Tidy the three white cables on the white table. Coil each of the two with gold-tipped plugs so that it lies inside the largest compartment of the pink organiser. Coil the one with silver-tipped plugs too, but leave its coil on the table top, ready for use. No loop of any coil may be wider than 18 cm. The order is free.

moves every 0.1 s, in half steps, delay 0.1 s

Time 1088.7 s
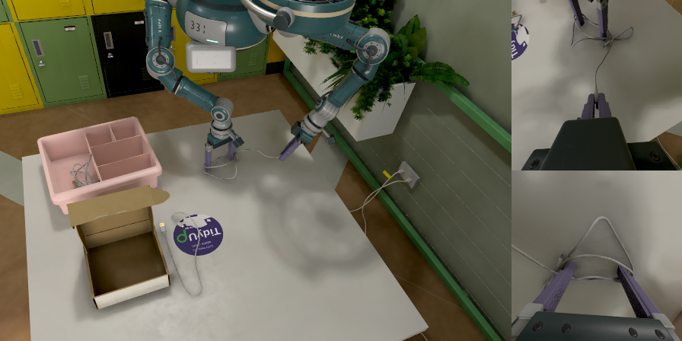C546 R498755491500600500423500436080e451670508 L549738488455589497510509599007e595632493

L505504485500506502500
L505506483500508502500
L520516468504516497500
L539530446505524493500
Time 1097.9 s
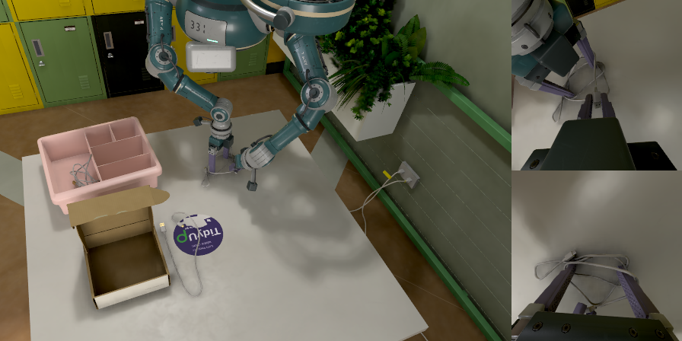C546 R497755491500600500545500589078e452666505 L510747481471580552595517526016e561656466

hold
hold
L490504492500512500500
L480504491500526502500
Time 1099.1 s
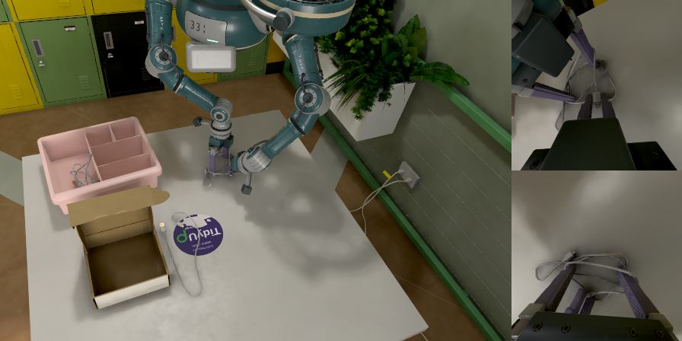C546 R497755491500600500544500590078e452666505 L507752482467579551594523525016e558661467

hold
hold
hold
hold
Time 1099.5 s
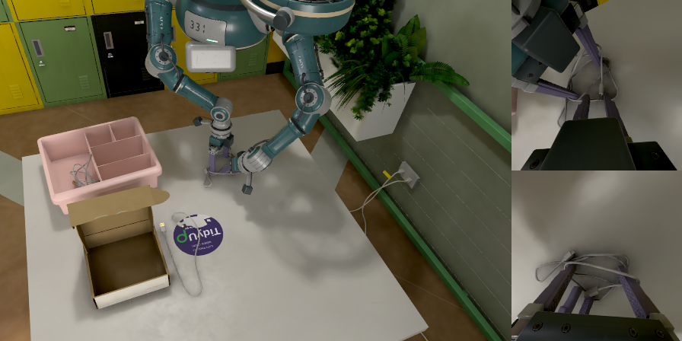C546 R497755491500600500544500590079e452666505 L506751482465579550593524527025e559661468

hold
hold
hold
hold
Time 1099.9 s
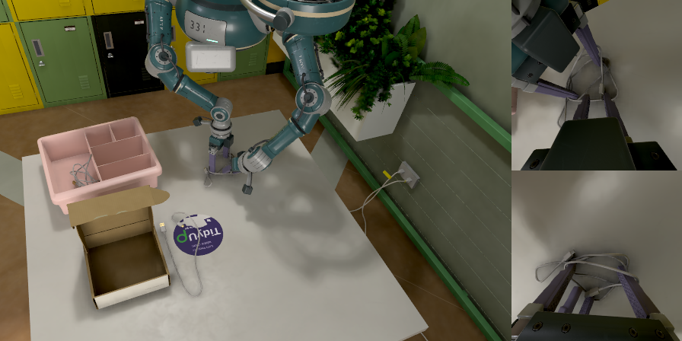C546 R497755491500600500544500590079e452666505 L506751482465579550593524527026e559661468

hold
L517498495
L526484485
L534460473499494496500
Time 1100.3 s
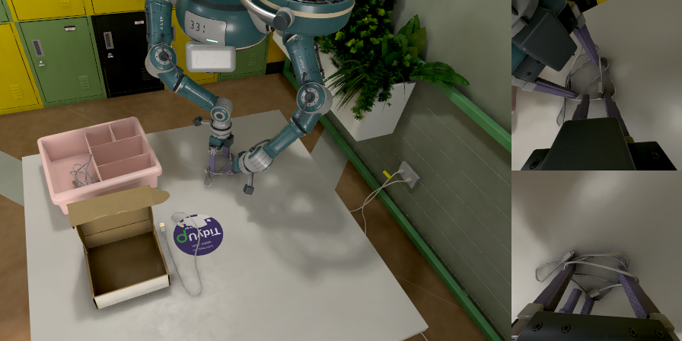C546 R497755491500600500544500590079e452666505 L508751481466580550594523527028e559661467

L544444465497490492500
L566444470494482487500
R502500502500500500490 L579452477490472481500
R502500502500506500490 L590456481490466477503
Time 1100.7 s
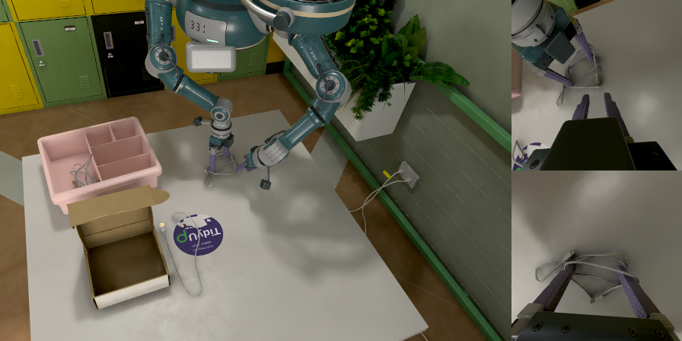C546 R498754491500600500544500590080e452666505 L519740475467584543592518536028e570651467

R500500500500510500490 L590462483490466477500
R498500500500508500490 L594470491492466479500
R500500502500504500490 L594482503492468479505
R500500500500500500490 L598494514492468481500
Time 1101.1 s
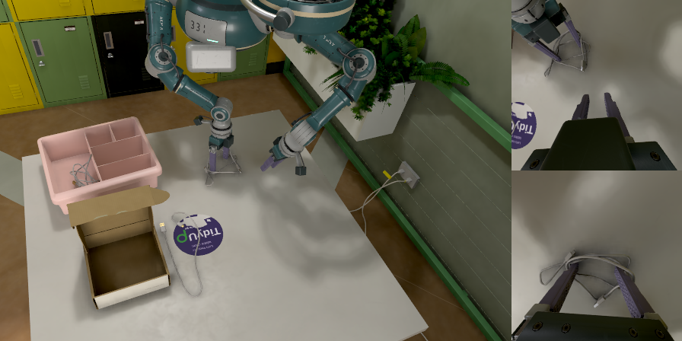C546 R498754491500600500549500587070e452666505 L539732472472592529582507557032e585639477

R500500500500500500490 L598502523490470481500
R500500500500500500490 L600506526492470481500
R500500500500500500460e501508506 L592506524493472483500
R500500500500500500460e498516513 L557504514494482491500
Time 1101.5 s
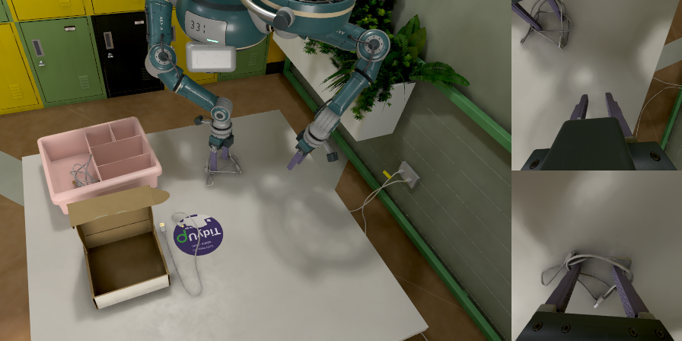C546 R498754491500600500549500587060e452666505 L558732476479596518570502572033e595632491

R500502500500500502460e495522519 L521502504497494496500
R498502498500500502460e496526521
R498498500500500500467e494524521 L502500500500500498503
R498488500500502500500e490512512 L515500503499496496500
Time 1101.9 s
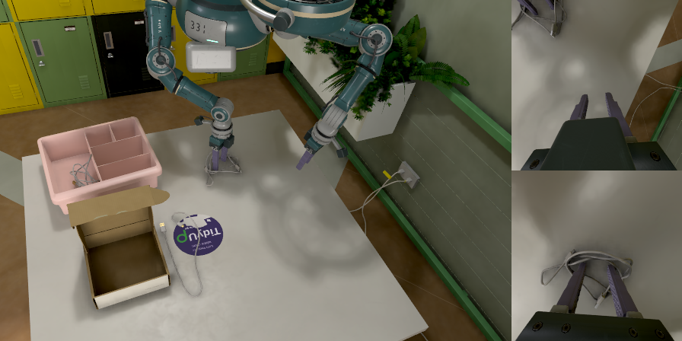C546 R498754491500600500549500587036e451670508 L565733477481597514564501577033e596630496

R500474500498506500500 L526502507499492496500
R497460496498510500500 L521502506497494496500
R490452492496512503500 L509500502
R476448482495516505500
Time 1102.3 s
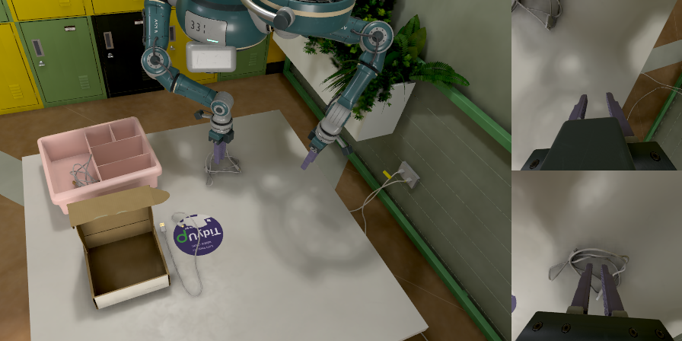C546 R497749491500600499552500585016e448671509 L569733479483598512561500580036e597629498

R462448470491518508500
R445450455490516510500
R431458448488514510500e459488497
R434464449488512510500e460492501
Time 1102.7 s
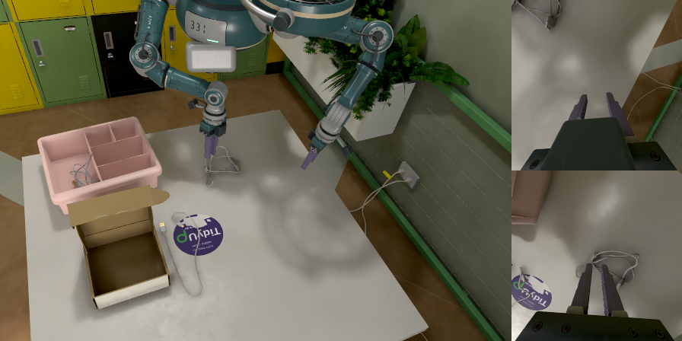C546 R488737483494600492562510578016e441666505 L569733479483598512561500580036e597629498

R441472458489510508500e466484494
R466482472 L502500500
R488494488
R500500500500500502500
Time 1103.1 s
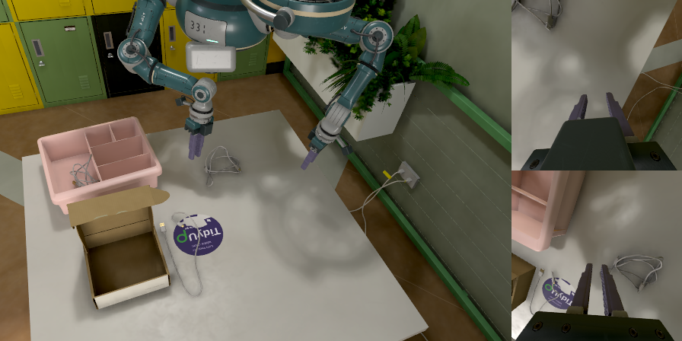C546 R478732476489599487566517573016e434663504 L569733478483598512561500579036e597629498

hold
hold
L475504498503500506494
L447508498506502509485
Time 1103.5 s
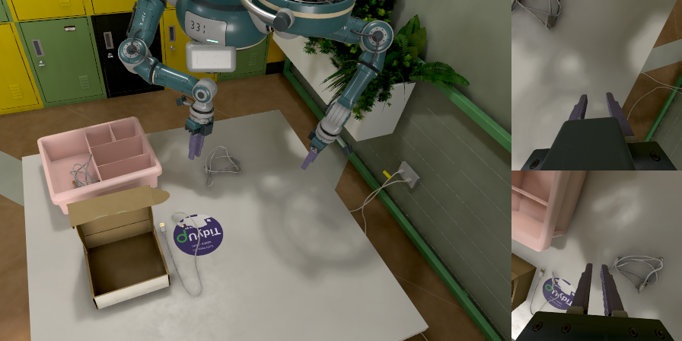C546 R478732476488598487566518573016e434663504 L569733479484598512561500579036e597629498

L422512496506502513500
L406512497507504517476
L396514497508504519500
L396512499508504519489
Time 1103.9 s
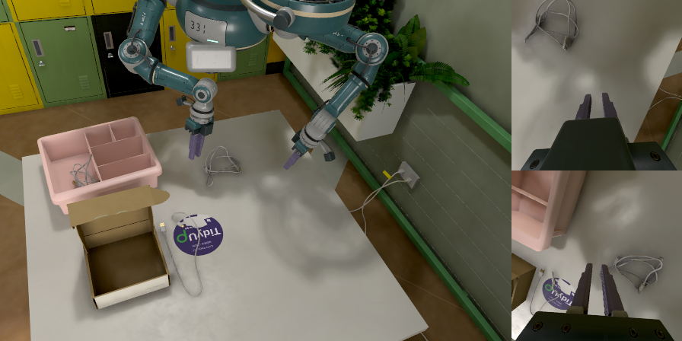C546 R478732476488598487566518573016e434663504 L554735478475595517562502578020e594634490

L398510509507504515500e462530446
L400508521506506511500e458528449
L402504528506508509500e454528452
L403504534505506507500
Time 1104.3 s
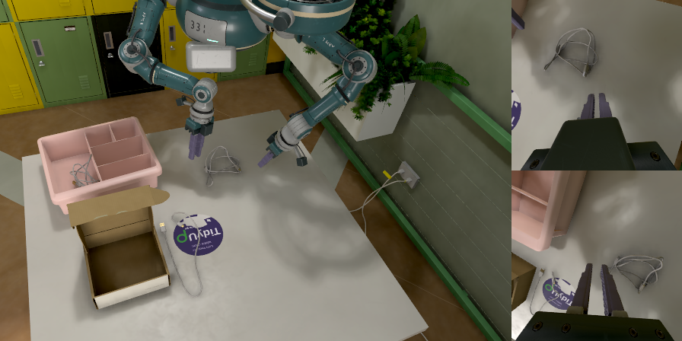C546 R478732476488598487566518573016e434663504 L532738480466591523565505576008e586640478

L405506536505506505500
L409512535505506503503
L421530533503504504503
L436548528500502502503
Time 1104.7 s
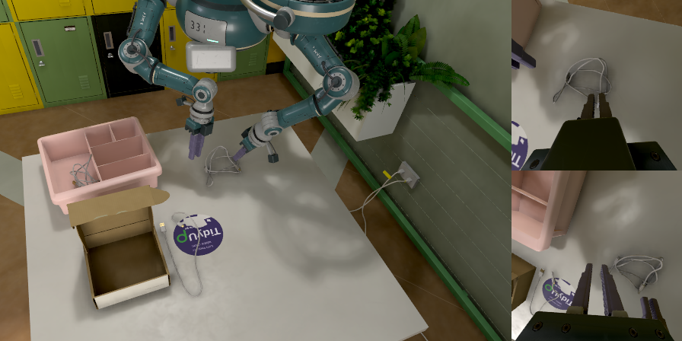C546 R478732476488598487566518573016e434663504 L510740488464589529569504573008e574648469

L457552522500500502503
L472546515500498500496
L486536511
L489528508498500500500e480518502
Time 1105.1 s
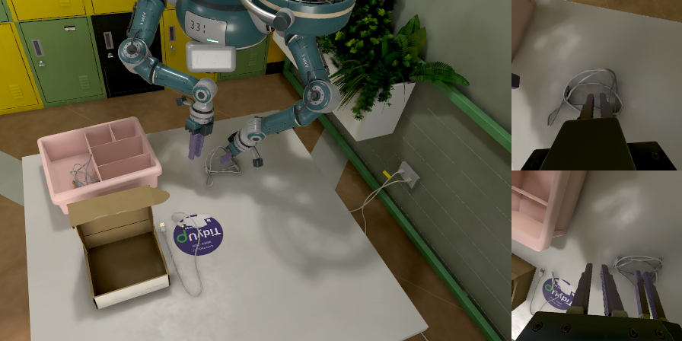C546 R478732476488598487566518573016e434663504 L501751492463588529568504573007e564659468

L494516503
hold
hold
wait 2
L505500505
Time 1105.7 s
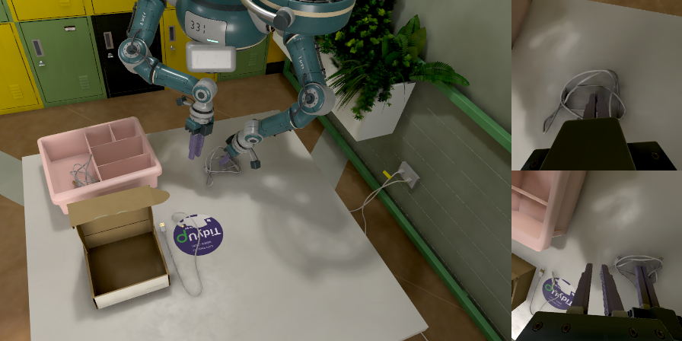C546 R478732476488598487566518573016e434663504 L500753493463588529569505573002e561661468

L510500512
L522500520502498500500
L531500525
L542500527504494497500
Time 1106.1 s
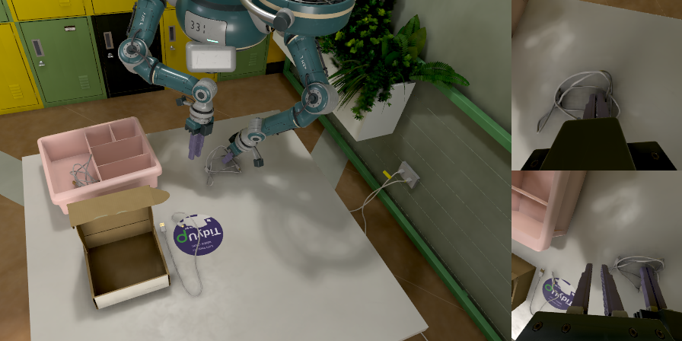C546 R478732476488598487566517573016e434663504 L503753496463588529568505573002e563661470

L547500526507490495500
L553500525507490493500
L556500526507490493500
L556500526507490493500
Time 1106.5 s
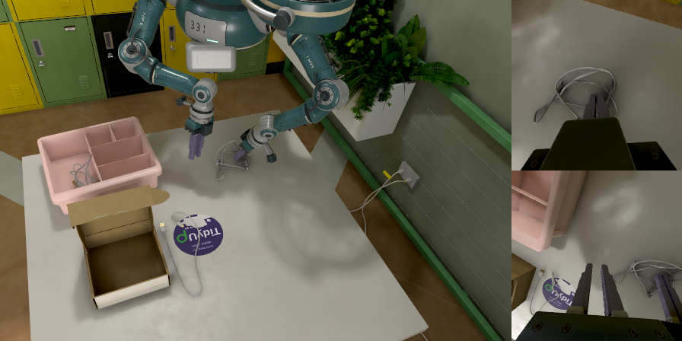C546 R478732476488598487566517573016e434663504 L514753502465588530563499577002e571660474

L555500524509488494500e527482511
L555500524509488494500
L555500524507488493500
L556500528507490493500
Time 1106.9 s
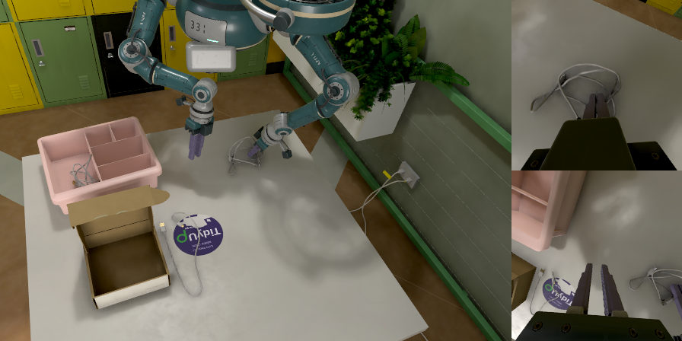C546 R478732476488598487566517573016e434663504 L526753507466588532556492582002e577657477

L556502526507490493500
L555502524507490493500
L560502526508488490500
L560502528508488490500
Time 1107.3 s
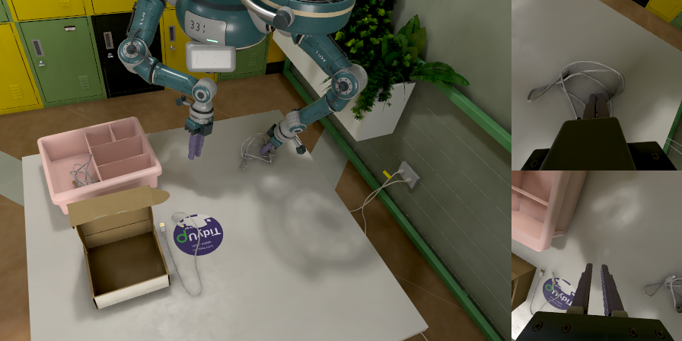C546 R478732476488598487566518573016e434663504 L536753512467588534549485586003e583653481

L560502526506490491500
L546502520505494493500
R500500500 L533502514505496493500
L517502505
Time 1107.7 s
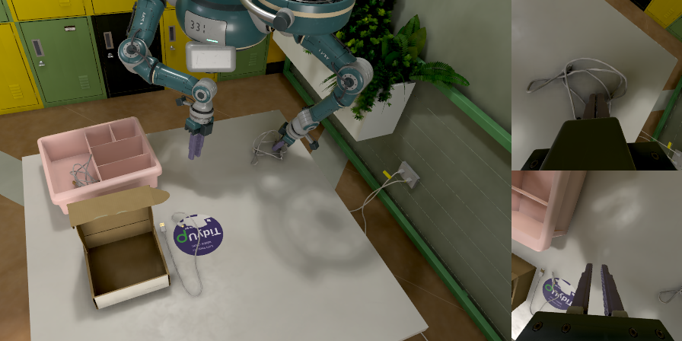C546 R478732476488598487566517573016e434663504 L547753517468588535542480588002e586650484

L509504502
hold
hold
L491502498
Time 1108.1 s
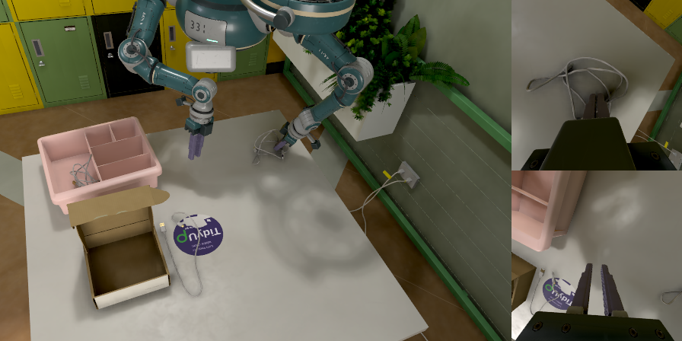C546 R478732476488598487566518573016e434663504 L548753517469588536542479588002e586650484

L482496493
L481474487498500500500
L492450479496502501500
L505434475496504501500
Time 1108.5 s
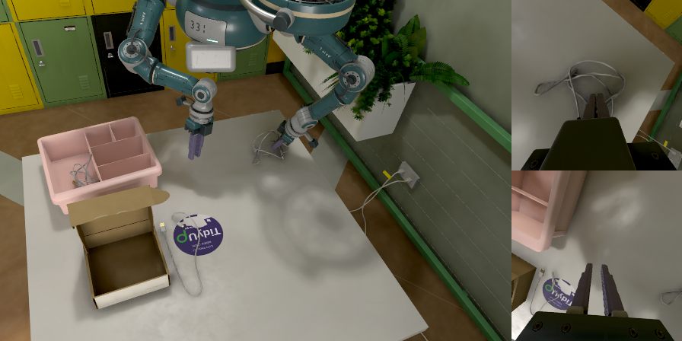C546 R478732476488598487566518573016e434663504 L545751516470588536542479588002e587649484

L503432471496504503500
L481454453493510505500
L457482431489516508500
L440498416486518511500
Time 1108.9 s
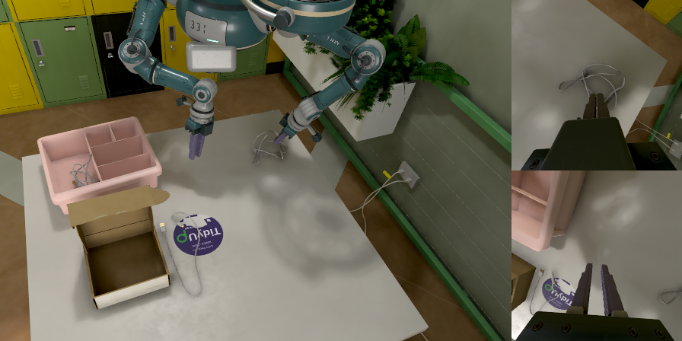C546 R478732476488598487566517573016e434663504 L544738507470590533547484587002e593638488

L439502412486518511500
L445502421487518508500
L453502433489514506500
L473502462492508503500
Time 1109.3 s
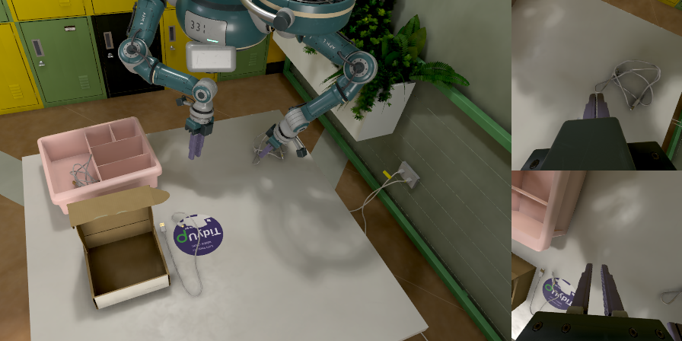C546 R478732476488598487566518573016e434663504 L531738489468590528559495581002e588642481

L492502487
hold
hold
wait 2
L492528501502492500500
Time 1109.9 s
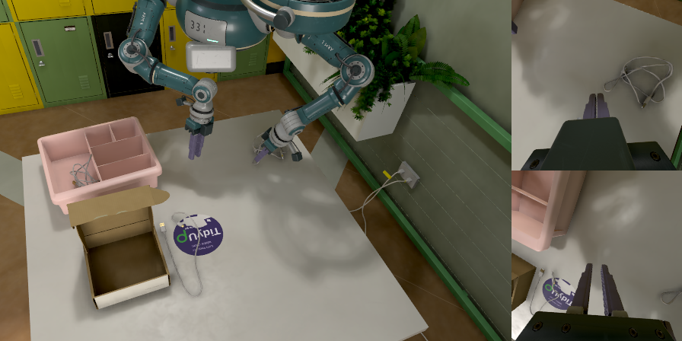C546 R478732476488598487566518573016e434663504 L529739486468591527561498579002e585644479

L482556503502484500500
L479562506500482500500
L486554511500482500500
L495536517500486500500
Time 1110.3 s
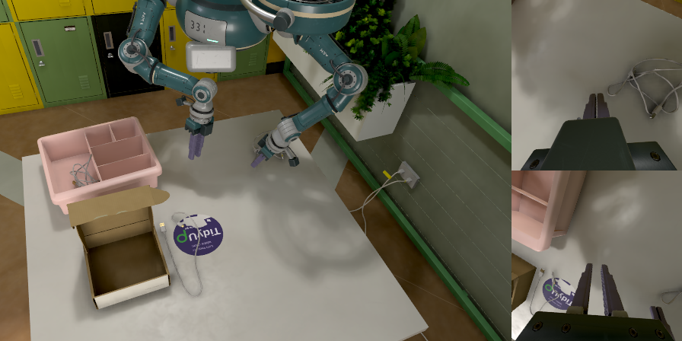C546 R478732476488598487566518573016e434663504 L527746487466590526555497584002e581650477

L502522522502490498500
L509508527504494497500
L512502530504494499500
L514500534504496499500
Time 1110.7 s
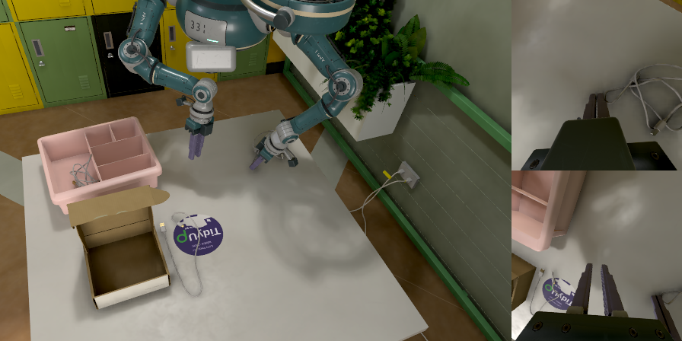C546 R478732476488598487566518573016e434663504 L526753491464590524546495588002e580654478

L512500534506496499500
L512500530506496499500
L508500523
L503496506500500498500
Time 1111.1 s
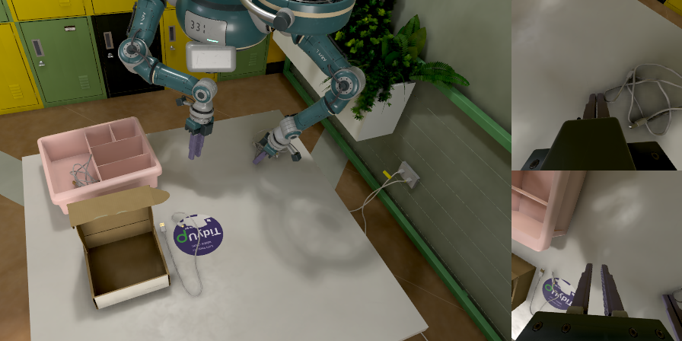C546 R478732476488598487566517573016e434663504 L529753498464590526543492590002e582654481

L497492486498504498500e496494491
L494484469494508501500e495486483
L492474457492514503500e499478484
L494458448492522503500
